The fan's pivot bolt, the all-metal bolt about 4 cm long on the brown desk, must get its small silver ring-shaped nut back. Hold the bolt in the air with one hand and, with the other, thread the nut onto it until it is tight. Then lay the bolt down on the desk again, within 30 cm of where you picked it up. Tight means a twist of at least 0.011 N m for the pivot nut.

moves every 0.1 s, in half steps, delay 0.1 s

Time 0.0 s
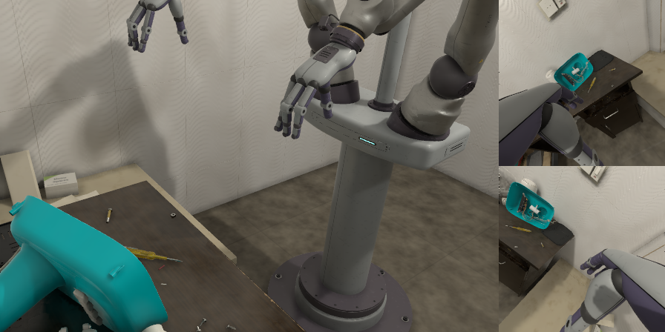C529 R453579536500600499424499435106t516488636i528615637m506616638r482616634 L534594464500600500576500565106t517512636i528385637m505384638r482384634

hold
Rm500498500
Rm500480500r501490502
Rm500458495r504459498
Rm500436476r506431479
Rm500441461r505431459
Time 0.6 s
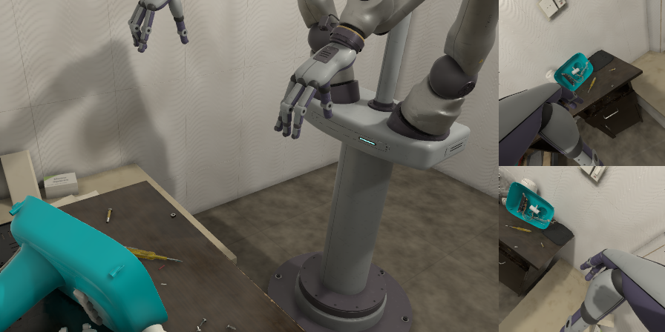C529 R453579536500600499424499435096t516488636i528615637m505585636r485590635 L534594464500600500576500565106t517512636i528385637m505384638r482384634

Rr503458464
Rr501482474
Rr500495488
Ri500499500r500497492
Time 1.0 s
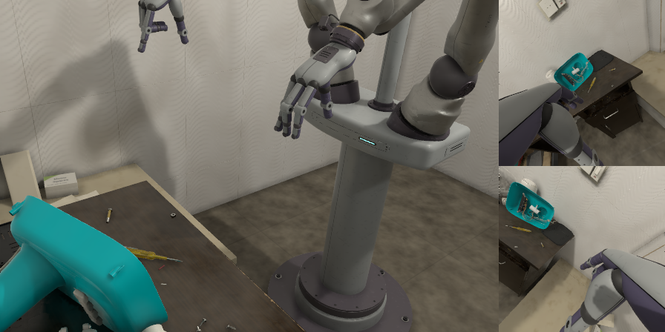C529 R453579536500600499424499435072t517488636i528615637m505537600r489532594 L534594464500600500576500565106t517512636i528385637m506384638r482384634

R498504494499502498500t500506501i499494501
R499508484496506498500t500511501i499488501
R497518471492510496500t500513501i499486501
R496526455489516495500t500512500i499489500
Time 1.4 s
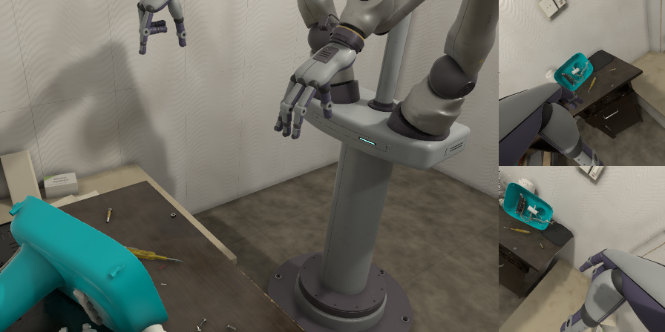C529 R453580534501600497422499437059t517496637i527606639m506537599r489530588 L534594464500600500576500565106t517512636i528385637m506384638r482384634

R493530444488520493500t500512500i499490500
R494532441486520493500t500511500i499490500
R492534442486522493500t500512500i499490500
R493534444486522493500t500511500i499490500
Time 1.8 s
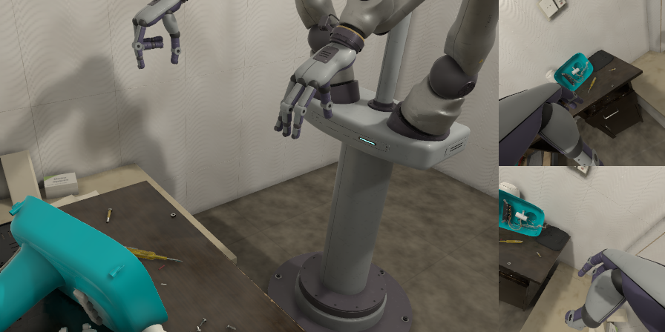C529 R451587522505599487414498449038t517510637i526592639m505537599r489530588 L534594464500600500576500565106t517512636i528385637m506384638r482384634

R494532441486520493500t500510500i499489500
R495532443486520493500t500509500i499488500
R494534441484522491500t500508500i499486500
R492534442484522491500t500509500i500493500
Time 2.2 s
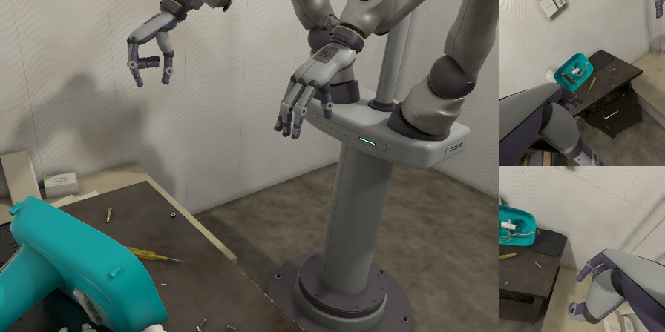C529 R450594508508597476407499463019t517522637i525578639m506537599r489530588 L534594464500600500576500565106t517512636i528385637m505384638r482384634

R493534440486522493500t500502500i500497499
R494532441486522493500t500508498i499489497m500499497r500500498
R494532441484522494500t500502500i500497500m500500499r500501500
R494534441484522494500t500503499i500498499r500501500
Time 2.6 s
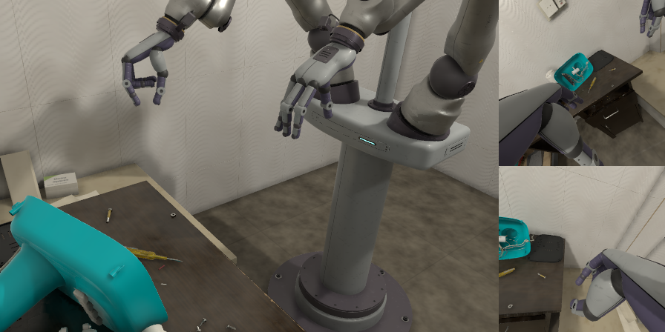C529 R449601495510593465402502479006t517530636i524568637m506536598r489530588 L534594464500600500576500565106t517512636i528385637m505384638r482384634

R494534441486522493500t501513497i499490496m500499497r500499497
R494534441484522491500t500501500i500502500m500500501r500499500
R494534441484522491500t500503500i500497500m500499500r500499500
R494534441486520493500t500508498i499493498m500498496r500499496
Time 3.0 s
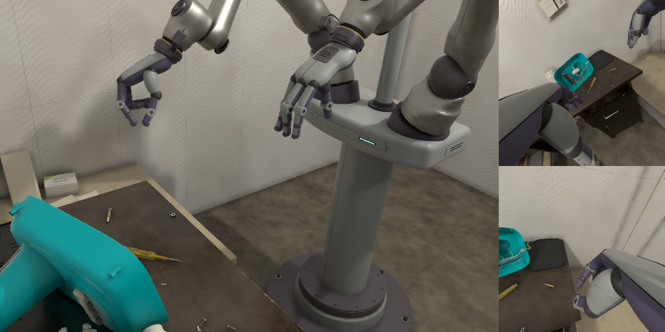C529 R448608482508588453400507495000t517536635i524565636m505536597r489530587 L534594464500600500576500565106t517512636i528385637m506384638r482384634

R496536440486520493500t499497501i500504501m500500501r500501501
R494538441486522493500m500501502r500501502
R491544441487520495500t499493502i501510503
R487548446489516495500
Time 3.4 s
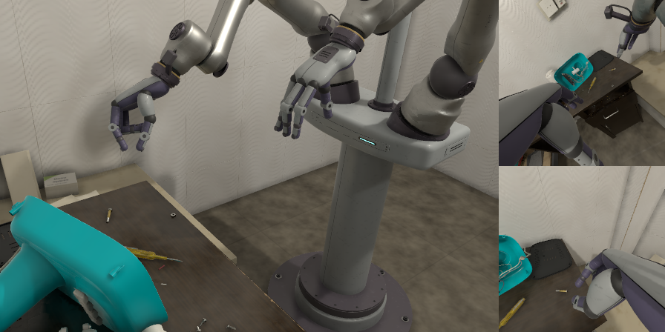C529 R447616469505582443401513509002t516534636i524568637m506536598r489531588 L534594464500600500576500565106t517512636i528385637m505384638r482384634

R485558452492512496500
R482562464494508499500
R481560472
R484550480
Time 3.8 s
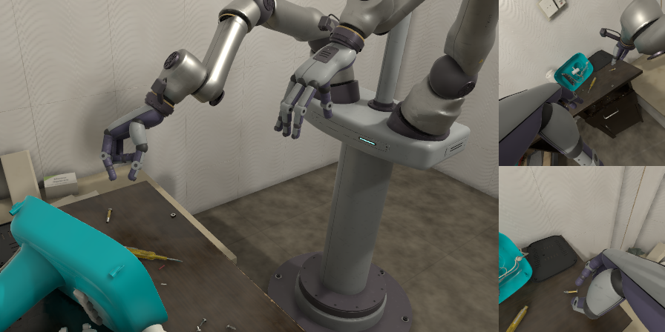C529 R443628459503579439403516516005t516532637i524570638m505536598r489531588 L534594464500600500576500565106t517512636i528385637m506384638r482384634

R488536486
R492524491
R496514493
hold
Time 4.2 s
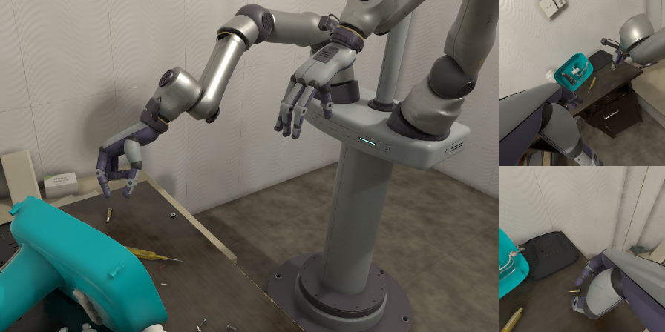C529 R441635456503579439403516516005t516532637i524570638m506536598r489531588 L534594464500600500576500565106t517512636i528385637m505384638r482384634

hold
hold
hold
R497500499
R495502496
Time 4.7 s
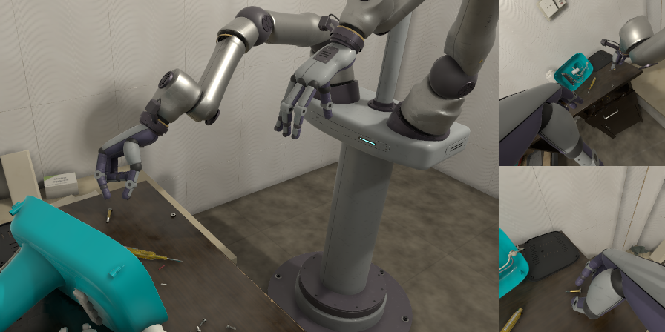C529 R441636456502579439403516516005t516532637i524570638m505536598r489531588 L534594464500600500576500565106t517512636i528385637m505384638r482384634

R494506492
R496508491
R497508495
R496508498
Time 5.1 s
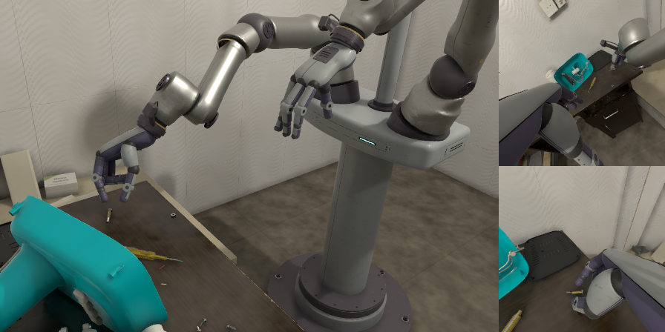C529 R440637455503579438403516516005t516532637i524570638m505536598r489531588 L534594464500600500576500565106t517512636i528385637m506384638r482384634

R496510498
R496510498
R496508498
R496510498
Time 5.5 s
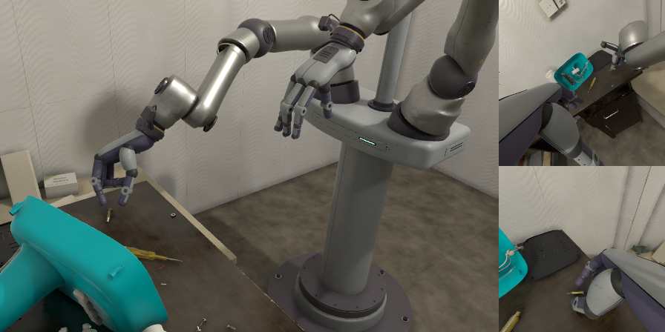C529 R439639454503579438403516516005t516532637i524570638m505536598r489531588 L534594464500600500576500565106t517512636i528385637m506384638r482384634

R496510498
R497510499
R497508499
R496510498
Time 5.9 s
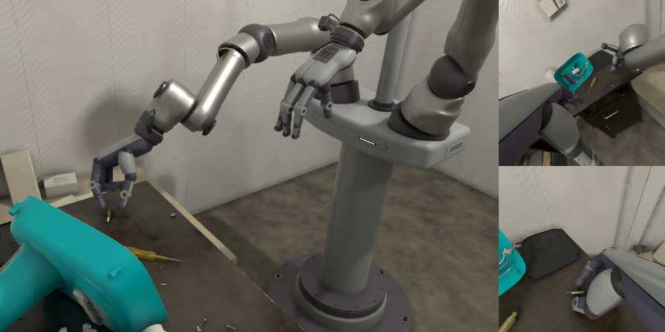C529 R438641454503579438403516516005t516532637i524570638m505536598r489531588 L534594464500600500576500565106t517512636i528385637m505384638r482384634

R496510498
R497506499
R497506499
R497506499
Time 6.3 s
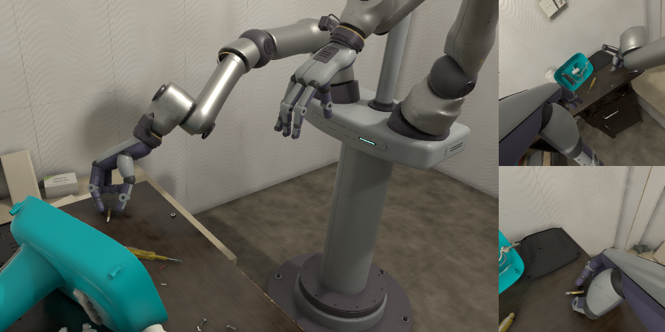C529 R437642454502579438403516516005t516532637i524570638m505536598r489531588 L534594464500600500576500565106t517512636i528385637m505384638r482384634

R497506499
R496504498
R499506498
R499506498
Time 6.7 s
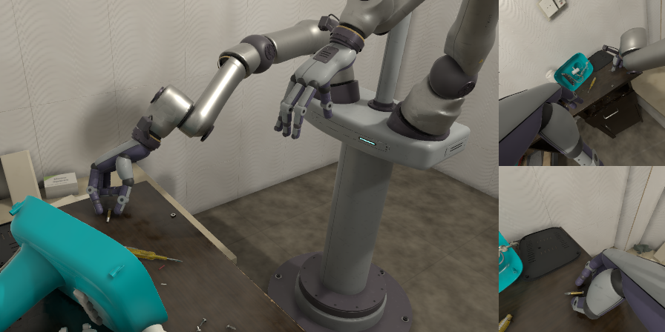C529 R437644453503579438403516516005t516532637i524570638m505536598r489531588 L534594464500600500576500565106t517512636i528385637m506384638r482384634

R497508499
R500500500
R503500501
hold
